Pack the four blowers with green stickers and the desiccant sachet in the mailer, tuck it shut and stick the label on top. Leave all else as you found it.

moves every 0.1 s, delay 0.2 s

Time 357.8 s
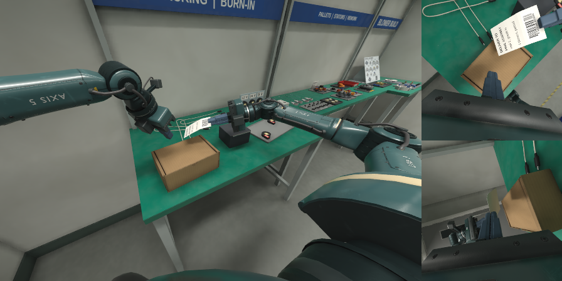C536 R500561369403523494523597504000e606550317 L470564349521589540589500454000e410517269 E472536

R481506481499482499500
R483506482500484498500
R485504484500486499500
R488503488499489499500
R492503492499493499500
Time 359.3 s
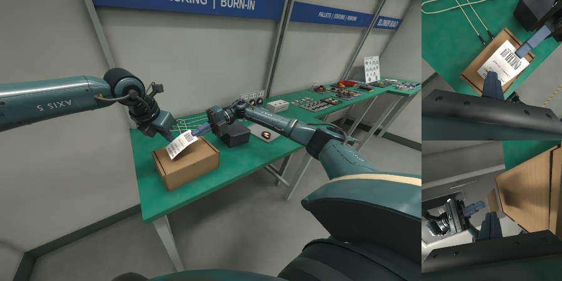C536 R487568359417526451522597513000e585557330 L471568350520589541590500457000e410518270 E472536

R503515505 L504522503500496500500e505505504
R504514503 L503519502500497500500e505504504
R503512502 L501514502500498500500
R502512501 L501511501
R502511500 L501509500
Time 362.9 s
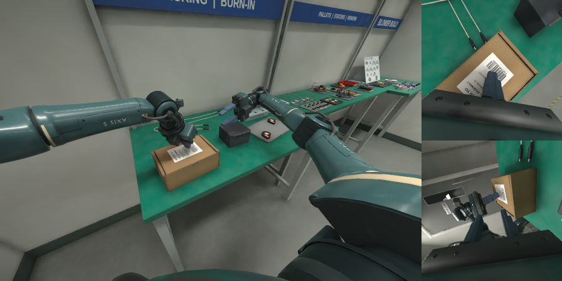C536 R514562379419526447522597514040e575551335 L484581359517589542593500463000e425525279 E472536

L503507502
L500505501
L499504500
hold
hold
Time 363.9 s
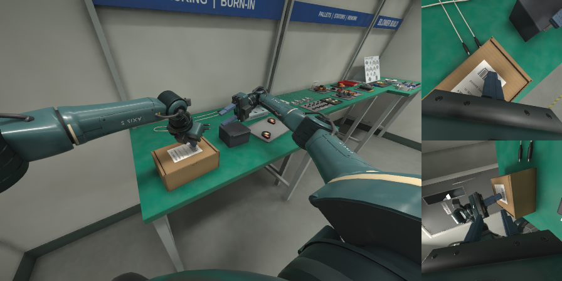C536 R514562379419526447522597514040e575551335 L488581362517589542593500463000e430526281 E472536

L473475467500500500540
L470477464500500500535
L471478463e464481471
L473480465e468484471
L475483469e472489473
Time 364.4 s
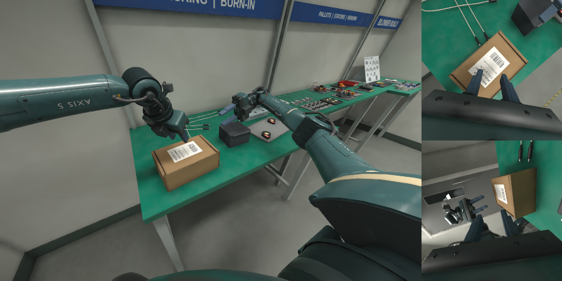C536 R514562379419526447522597514040e575552335 L477566347517589543593500463043e414515271 E472536

L480487476
L487491484
L494496492
hold
hold
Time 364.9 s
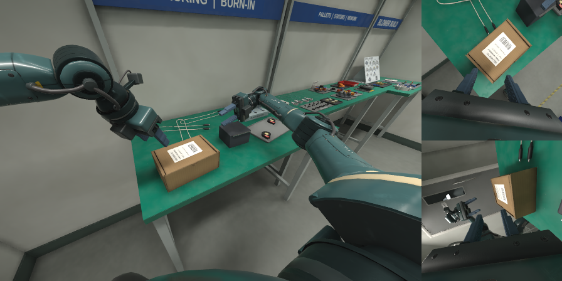C536 R514562379419526447522597514040e575552335 L465558333517589543593500463060e401509258 E472536

hold
L500500500
hold
hold
hold
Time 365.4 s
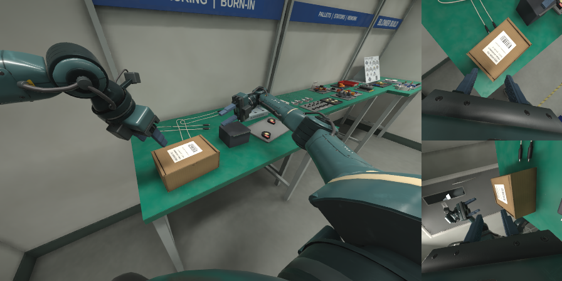C536 R514562379419526447522597514040e575552335 L465557332517589542593500463060e400509257 E472536

hold
hold
hold
hold
hold
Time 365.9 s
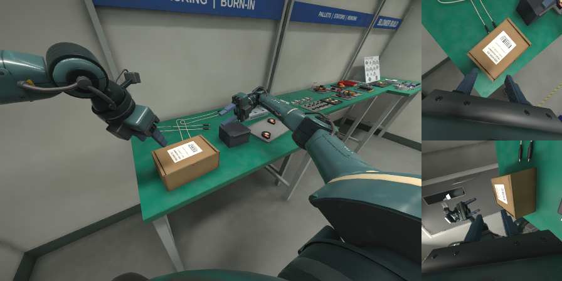C536 R514562379419526447522597514040e575552335 L465557332517589542593500463060e400509257 E472536

done
